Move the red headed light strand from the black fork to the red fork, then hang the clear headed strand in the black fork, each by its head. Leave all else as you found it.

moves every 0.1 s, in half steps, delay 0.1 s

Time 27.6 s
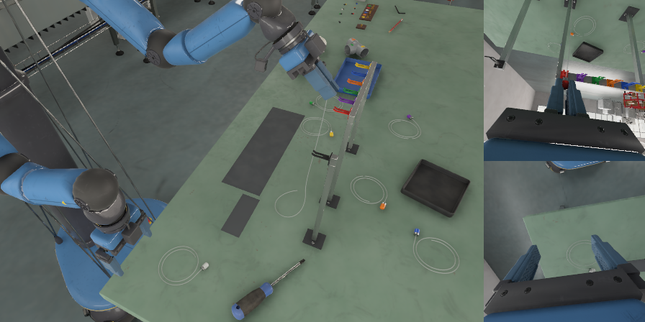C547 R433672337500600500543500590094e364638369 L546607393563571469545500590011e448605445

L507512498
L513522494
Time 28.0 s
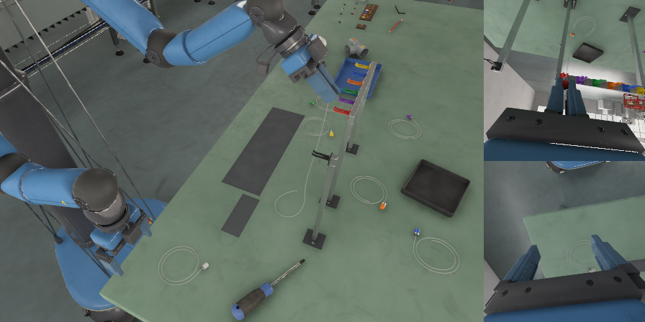C547 R433672337500600500543500590094e364638369 L549611392563571469545500590011e449605444

L518506491
L516500491
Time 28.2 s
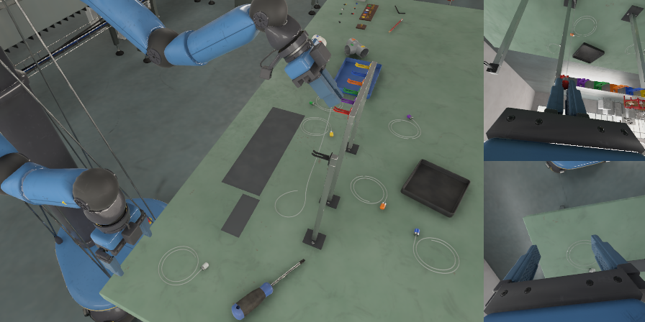C547 R433672337500600500543500590094e364638369 L551612391563571469545500590011e450603444

L515500493
L513504494
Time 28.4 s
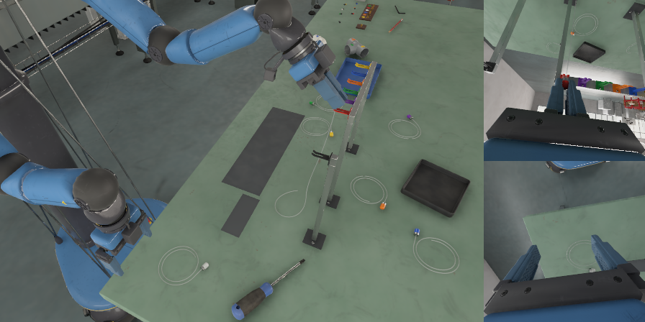C547 R433672337500600500543500590094e364638369 L552611390563571469545500590011e451601443

L508506496
L503508499
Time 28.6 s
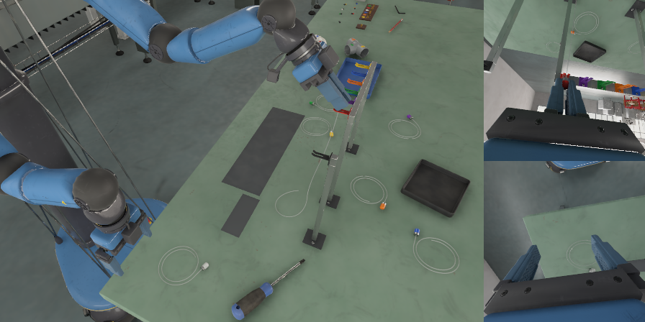C547 R433672337500600500543500590094e364638369 L554612390563571469545500590011e451601443

hold
hold
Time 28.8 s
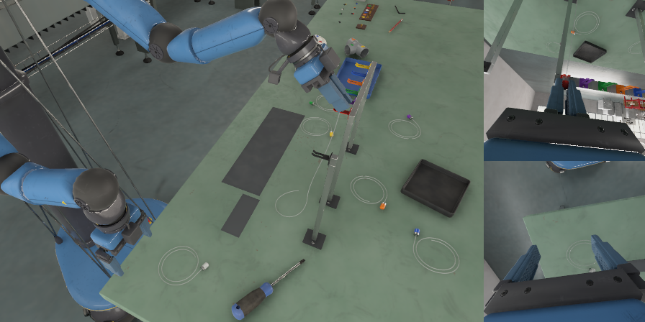C547 R433672337500600500543500590094e364638369 L554613390563571469545500590011e451601443

hold
hold
